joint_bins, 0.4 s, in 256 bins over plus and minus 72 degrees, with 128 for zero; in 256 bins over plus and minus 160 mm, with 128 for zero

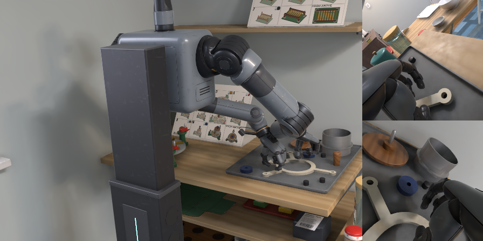R joints 23 39 -51 79 6 -59 84, 603 -269 830, -1 2 -100, 87 -49 -1, 18, tips 17 22 107, 26 70 109, 6 44 75, -13 40 67. L joints 47 2 -71 62 74 -49 -49, 442 -193 829, 0 0 -100, 23 97 0, 17, tips 17 -23 107, 26 -70 109, 6 -44 75, -13 -40 67. Torso joints 797. Base. Camera -1038 -869 1530, 76 58 -29, 59 -81 -7

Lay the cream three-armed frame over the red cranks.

129 123 126 118 123 133 131 46 128 129 128 128 129 129 128 129 128 128 128 129 127 123 128 118 130 130 122 47 128 128 128 128 128 128 128 128 128 128 128 128 128 128 128 128
